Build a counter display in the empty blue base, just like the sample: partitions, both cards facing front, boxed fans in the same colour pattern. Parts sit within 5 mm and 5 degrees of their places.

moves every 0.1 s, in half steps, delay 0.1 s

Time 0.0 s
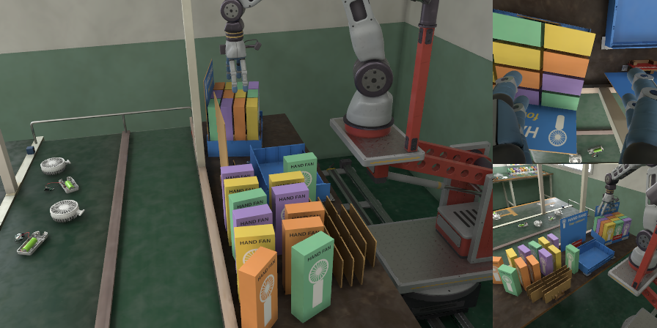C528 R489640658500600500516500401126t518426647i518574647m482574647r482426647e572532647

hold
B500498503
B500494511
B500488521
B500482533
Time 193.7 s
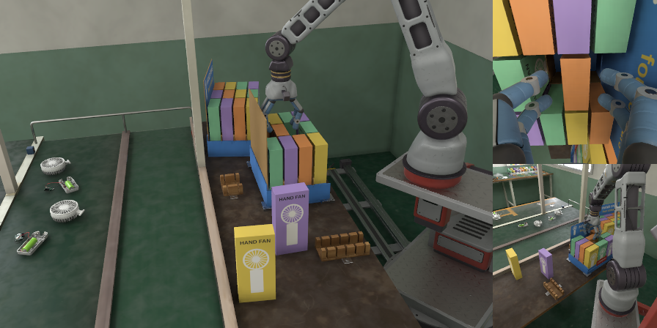C528 R526653595500600500401500484071t518456646i518543647m482543647r482457646e600532568

R541482409504498500500t500489500i500511500m500512500r500489500
R532498397i500508500r500492500
R520500392502498502500r500495500
R504502391502498502500
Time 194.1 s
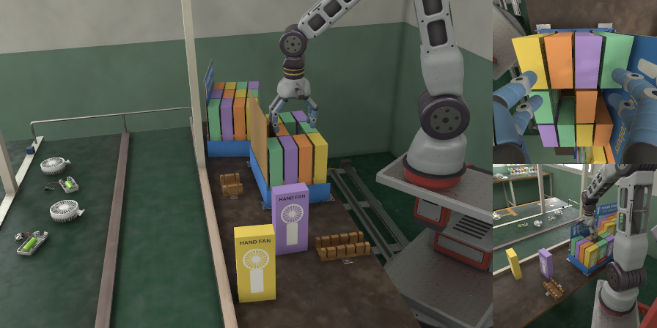C528 R533649575500600503402500483096t518444646i518556647m482556647r482445647e610529560

R494502392502498500500
R485502391502500500500
R483500391502500500500
R481500391502498500500
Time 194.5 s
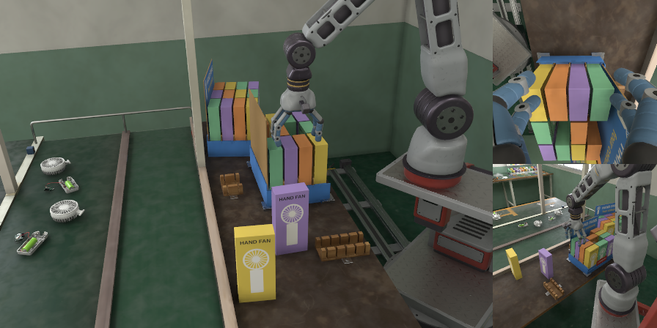C528 R532649552499600506402500482097t518443646i518556647m482556647r482443647e608529554

R480502393502498500500
R480502393
R480504393502498502500
R480510393502498502500
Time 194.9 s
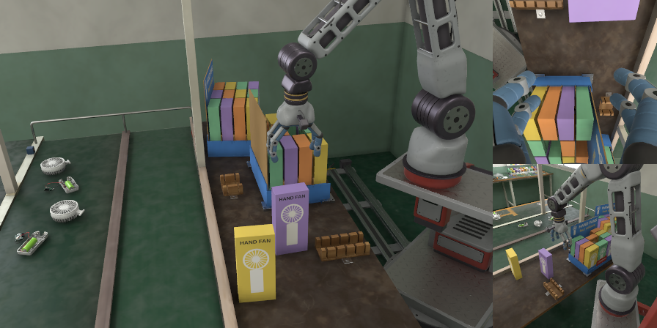C528 R528649530499600508402500481097t518443646i518557647m482556647r482443647e602532547

R480520397
R486534423500500500500
R492540452
R496530480
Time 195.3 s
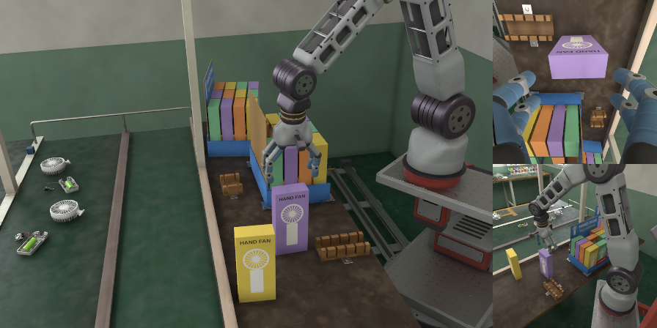C528 R525654511498599510402500480097t518443646i518557647m482556647r482443647e594536538

hold
hold
hold
R500514500
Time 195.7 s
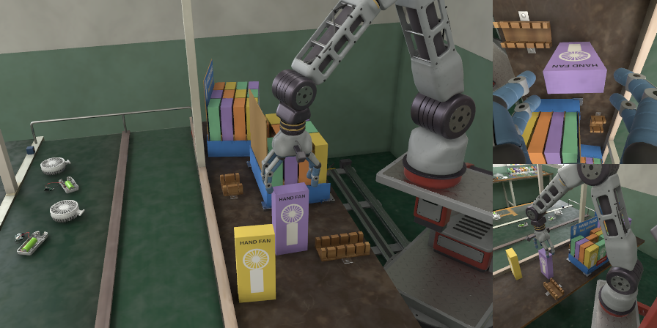C528 R525657510498600510402500480097t518443646i518557647m482556647r482443647e594536537

R500528500
R500534500
R500530500
R500520500
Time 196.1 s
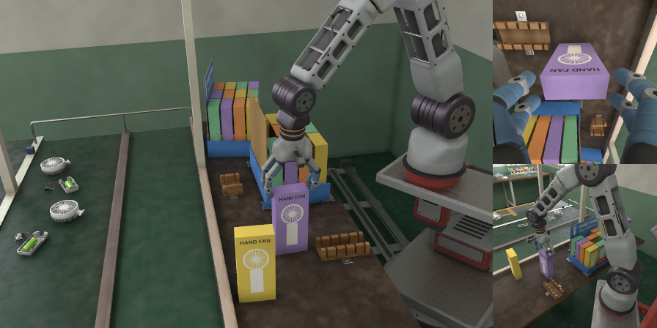C528 R525662510498600510402500480097t518443646i518557647m482556647r482443647e590538536

hold
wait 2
Rt500505500i500499500m500499500r500502500
Rt500509500i500495500m500496500r500505500
Rt500507500
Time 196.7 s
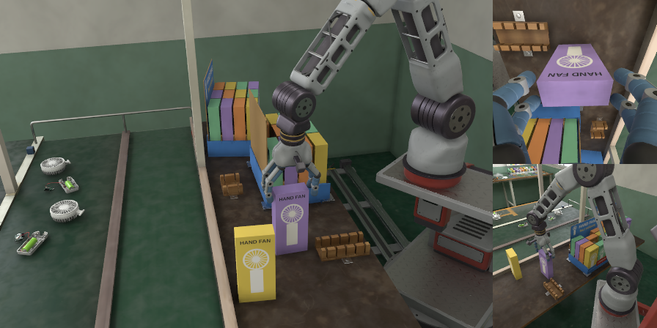C528 R525664510498600510402500480094t518446646i518556647m482556647r482444647e590538536

R500500500502500500500t500502500i500495500m500496500r500505500
Rt500495500i500495500m500496500r500505500
Ri500499500m500496500r500505500
Ri500501500m500496500r500501500
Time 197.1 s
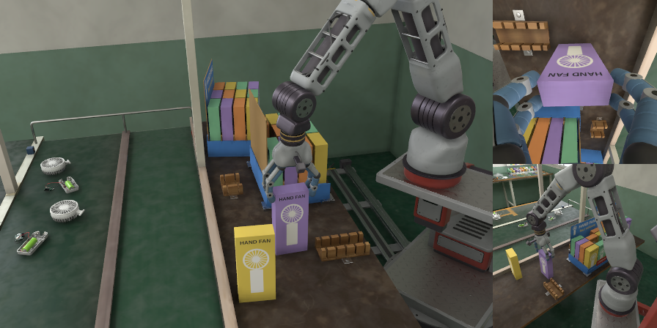C528 R525664510498599510402500480088t518447646i518551647m482552647r482449647e590538535

Rt500504500i500495500m500496500r500505500
Rt500511500i500485500m500487500r500514500
Rt500516500i500477499m500479499r500522499
Rt500514500i500477499m500478499r500524499
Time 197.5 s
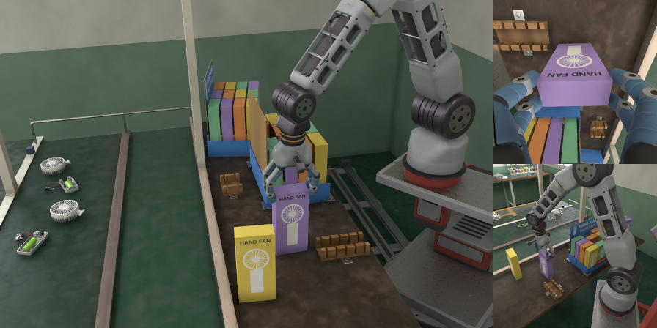C528 R525664510498599510402500480081t518451647i518548647m482548647r482451647e590538535

hold
R500494500r500523498
R500470504500498500500i500479498
R501438510500496500500
R502412524500488500500
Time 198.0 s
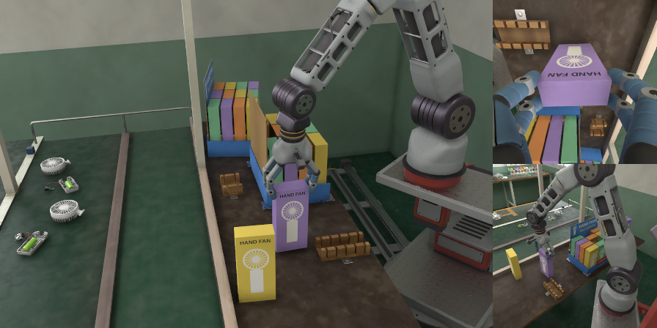C528 R525658510498599510402500479081t518451647i518548647m482548647r482451647e593536538

R503402540500480500500
R504404556500474500500
R505412568500468500500
R506418578500464500500
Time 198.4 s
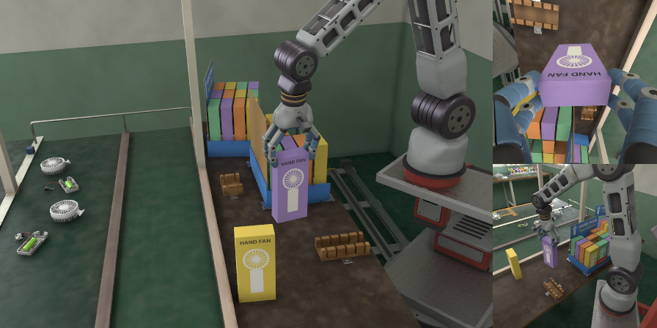C528 R525638521496599509408500461081t518451647i518548647m482548647r482451647e606531547

R506420582500462500500
R506422582502462500500
R506424582502462500500
R506424582502460500500
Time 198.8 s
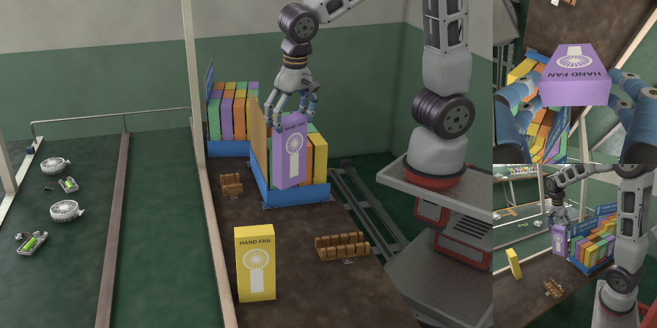C528 R527622539493599508422500438081t518451647i518548647m482548647r482451647e619528554

R504422582502460500500
R506422582502462500500
R506422582500462500500
R506424582500460500500
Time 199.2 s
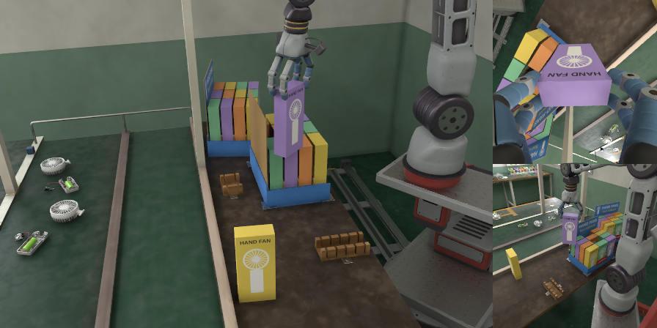C528 R528605556491599505443499418081t518451647i518548647m482548647r482451647e627527557

R504428582502460500500
R498438580502460500500
R492452579502462500500
R484474577502462500500
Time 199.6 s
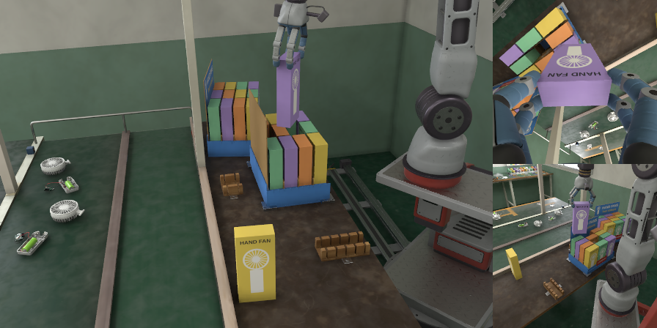C528 R527592573490599502468499405081t518451647i518548647m482548647r482451647e628527558

R478494574502460500500
R469516571502460500500
R463534569502462500500
R457554568500462500500
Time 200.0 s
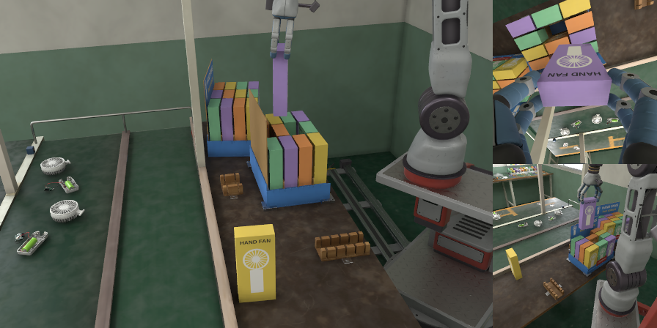C528 R521595588490599500496500400081t518451647i518548647m482548647r482451647e620527561

R457566562500464500500
R467570545502474500500
R482562525502484500500
R493538511
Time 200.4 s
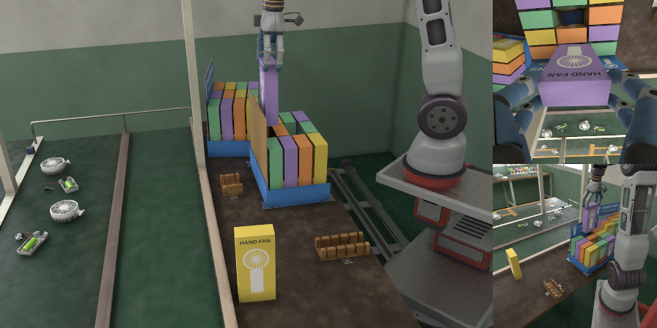C528 R515609598491600498516499401081t518451647i518548647m482548647r482451647e609530566

hold
hold
hold
hold
hold
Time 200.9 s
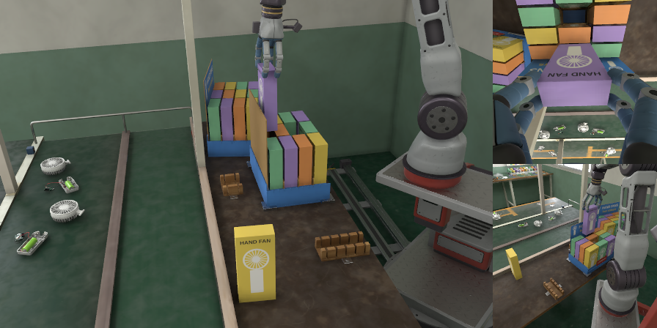C528 R514610598490600498517500401081t518451647i518548647m482548647r482451647e608530567

R492520499
R486544499
R488572499
R496586498
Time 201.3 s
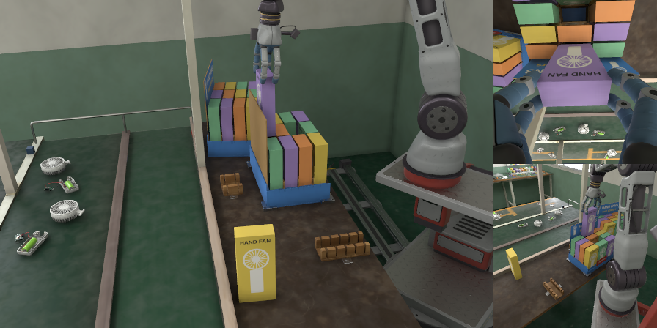C528 R512619598490600498517500401081t518451647i518548647m482548647r482451647e605531568

R498594498
R500592500
R502574500
R502552500
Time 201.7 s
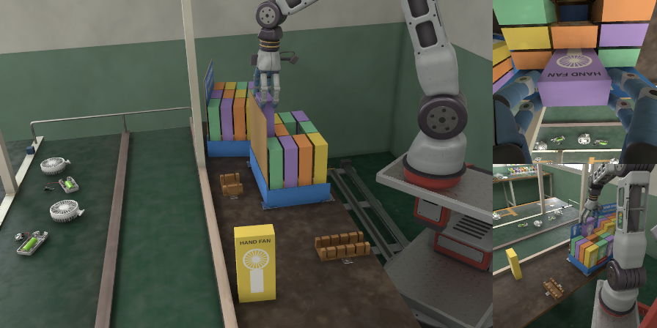C528 R512638598491600498516500401081t518451647i518548647m482548647r482451647e599533570

R500534500500500502500
R500528500
R500516500
hold
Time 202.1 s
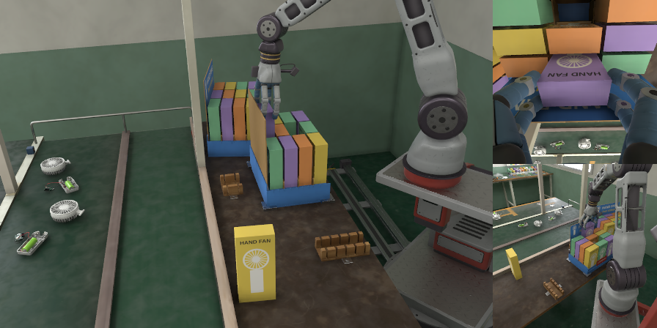C528 R512644598490599498516500401081t518451647i518548647m482548647r482451647e597534571

hold
R502508502
R504520502
R504536500
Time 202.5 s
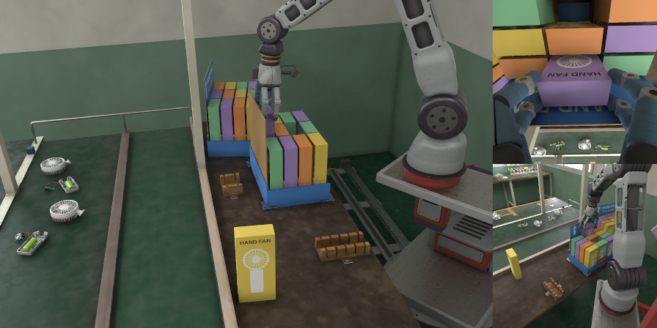C528 R512646598490599498516500401081t518451647i518548647m482548647r482451647e596534571

R502546500
R500554500
R500550500
R498532500
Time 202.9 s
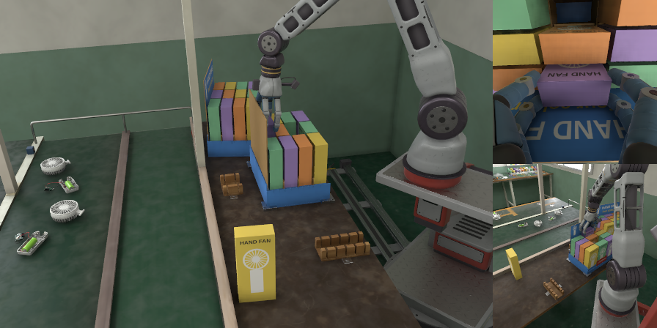C528 R513656598490599498516500401081t518451647i518548647m482548647r482451647e591537573

hold
R500500500
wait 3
R500502500t500506500i500490500m500490500r500512500
R500504500t500501500i500500501m500500501r500500501
Rt500499500i500501500m500501500r500499500
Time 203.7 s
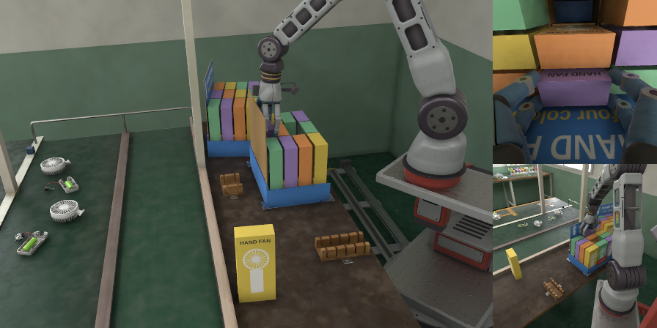C528 R512658598490599498516500401082t518450647i518548647m482549647r482451647e590537573

hold
Rt500499500i500500499m500500499r500500499
Ri500501500
Rt500495500i500505500m500504500r500496500
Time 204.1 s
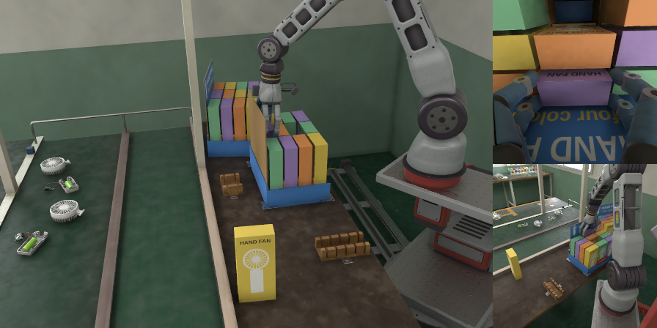C528 R512658598490599498516500401086t518448647i518550647m482551647r482448646e590537573

R500496500t500493500i500508500m500508500r500493500
R500470500i500510500m500507500r500494500
R500438500t500498500i500509500m500503500r500498500
R500408500i500504500
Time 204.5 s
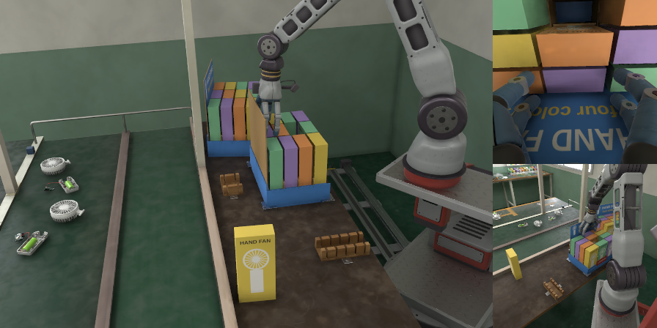C528 R512652598490599498516500401101t518442647i518559647m482558647r482443647e593536572

R500396498t500501500i500499500
R503390490500504500500i500497500
R506396475500508498500
R514422445498520498500
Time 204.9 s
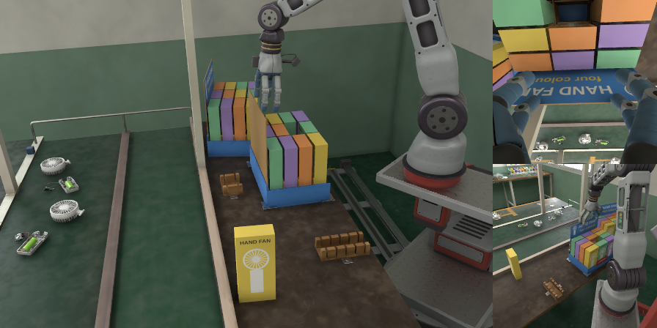C528 R513630596490599499514500401099t518443647i518558647m482557647r482443647e603531568

R522456416498530498500
R526490398498536498500
R524514394498538496500
R518526392498540496500
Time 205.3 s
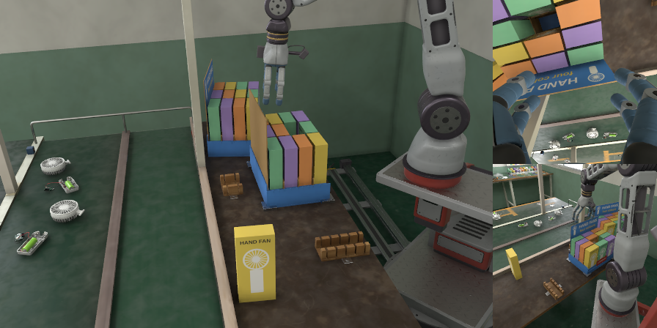C528 R518625576491600500489499401099t518443647i518557647m482557647r482443647e612529561

R512528393498540498500
R502528392496538498500
R493528390496538498500
R485528391496540496500
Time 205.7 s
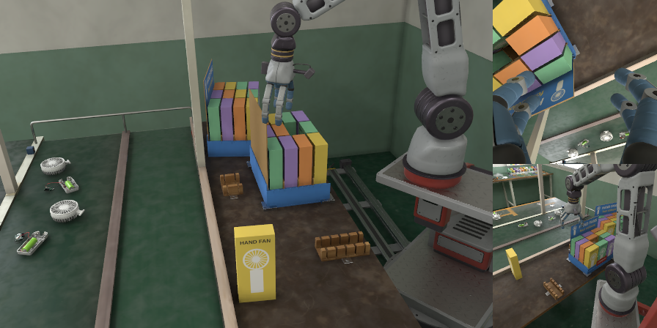C528 R519631553493600501462498408099t518443647i518557647m482557647r482443647e610529556

R481528391496540498500
R478528393496538498500
R476526394498538498500
R474528394498538498500
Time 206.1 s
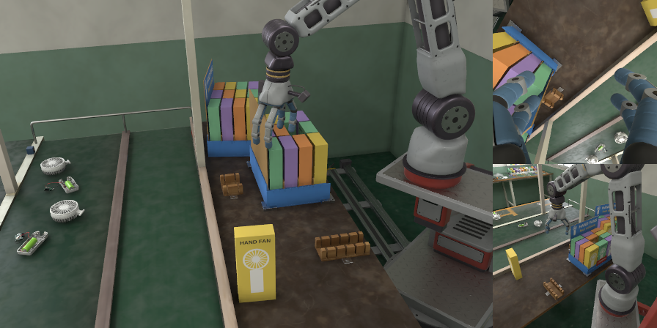C528 R515637530495600502438498422099t518443647i518557647m482557647r482443647e601532549

R475528392496538498500
R475526392496540498500
R475526392496540498500
R475528392498538498500
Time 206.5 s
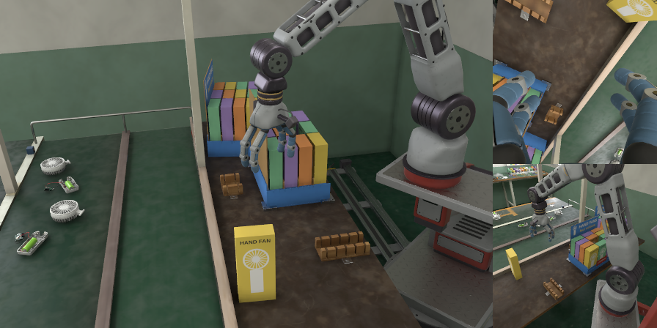C528 R510643507497600502418499443099t518443647i518557647m482557647r482443647e591537540

R476528394498538498500
R475528392496538498500
R476526394496538498500
R476530394498538498500
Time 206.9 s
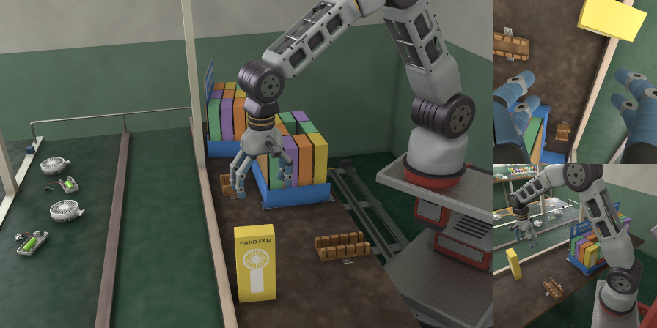C528 R505649485499600501405500467099t518443647i518557647m482557647r482443647e581545527

R476532398498536498500
R481538417498530500500
R485538441498522500500
R494524468
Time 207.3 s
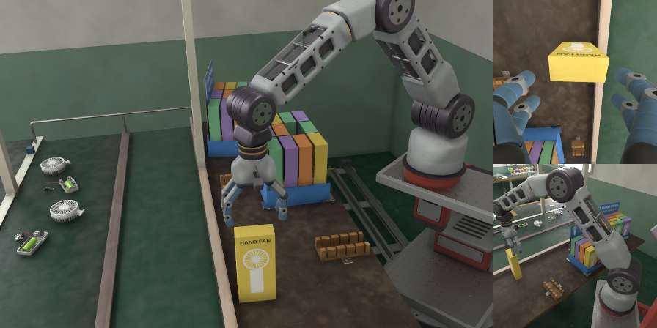C528 R502656467500600501401500489099t518443647i518557647m482557647r482443647e574555516

R497510490498504500500
hold
hold
R500524502t500501500i500499500m500499500r500502500
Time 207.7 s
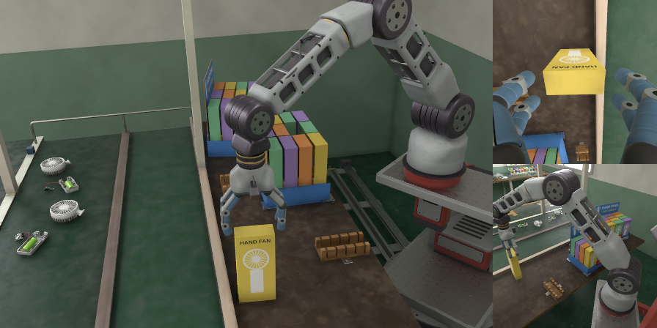C528 R501657466500600500400500491099t518443647i518557647m482557647r482443647e573556516

R500546502t500504500i500496500m500495500r500505500
R500542500r500505500
R500516500t500504500i500496500m500495500r500505500
Ri500496500m500495500r500505500
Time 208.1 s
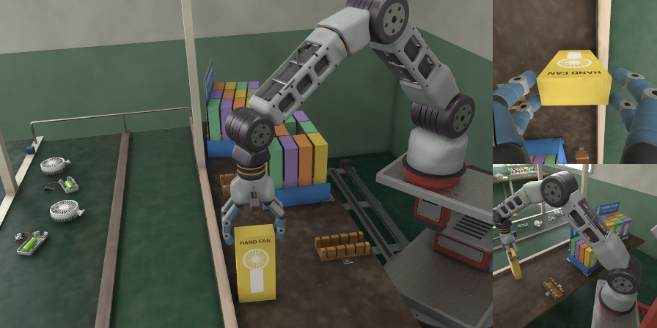C528 R501664466500600500400500491091t518447647i518554647m482553647r482448647e571558515

Rt500502500i500496500m500495500r500505500
R500502500t500502500i500496500m500495500r500501500
Rt500503500i500496500m500501500
R500500500t500504500i500501500m500501500
Ri500493500m500492500r500509500
Rt500509500i500484500m500482500r500518500
Rt500514499i500475498m500475498r500524498
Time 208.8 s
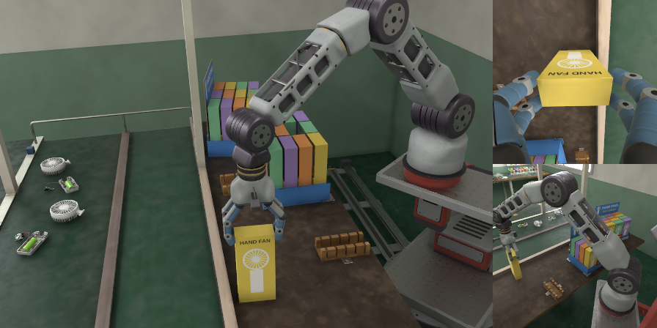C528 R501664466500600500400500491083t518450647i518549647m482549647r482450646e571558515

Ri500478498m500478498
hold
Rt500513500
R500494502
R502468506
R503438514500496500500
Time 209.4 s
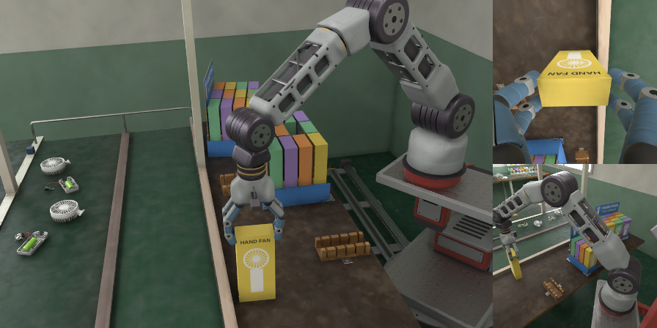C528 R502662466500600500400500491081t518451647i518548647m482548647r482451646e572557515

R509416533500488500500
R515412557500480500500
R520420579500474500500
R523436590500468500500
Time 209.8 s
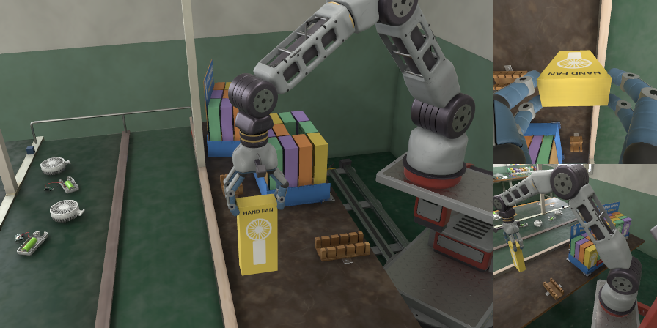C528 R504645477500600500402500478081t518451647i518548647m482548647r482451646e580547524

R524448598500466500500
R526452602500464500500
R526454602502464500500
R526452602502464500500
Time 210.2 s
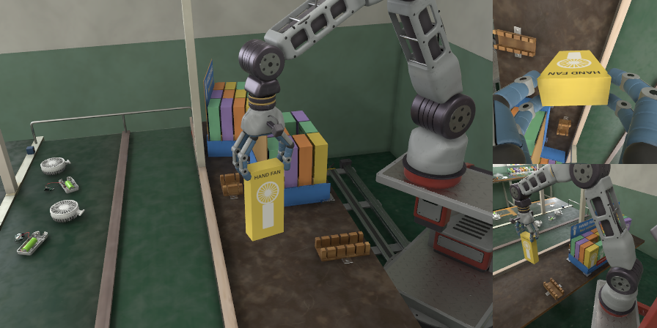C528 R509635498499600499411499454081t518451647i518548647m482548647r482451646e590538537

R526452602502464498500
R526452602502464498500
R526452600502464500500
R526452600502466500500
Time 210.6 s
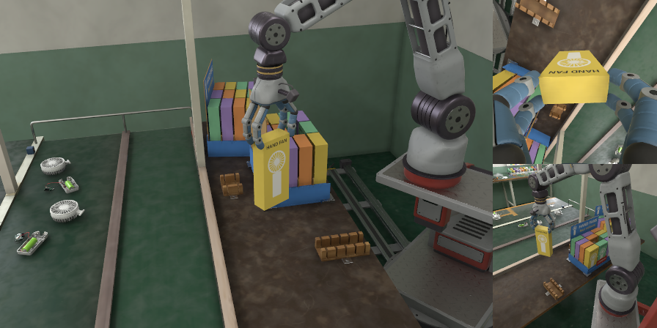C528 R514624520500600499426500432081t518451647i518548647m482548647r482451646e601532547

R526454602502466500500
R524454602500464500500
R526452600500464500500
R526452600502464500500
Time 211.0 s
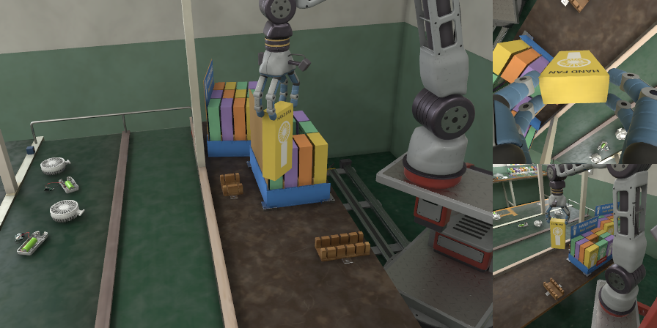C528 R520615541500600499446499416081t518451647i518548647m482548647r482451646e612529554

R526454602502464500500
R524460604502464500500
R526470606502462500500
R527480608502462500500
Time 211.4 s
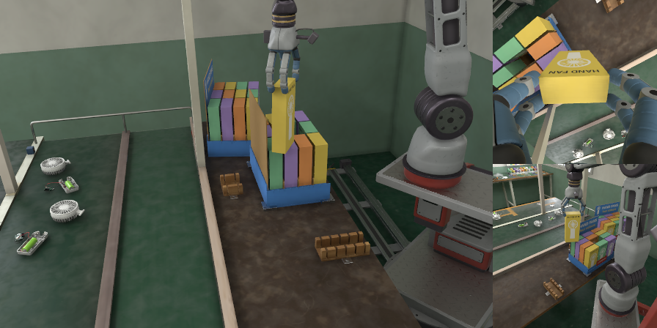C528 R525606563499600499470499405081t518451647i518548647m482548647r482451646e619527558

R527494610502462498500
R527504610502460500500
R529514610502460500500
R528520606502462500500
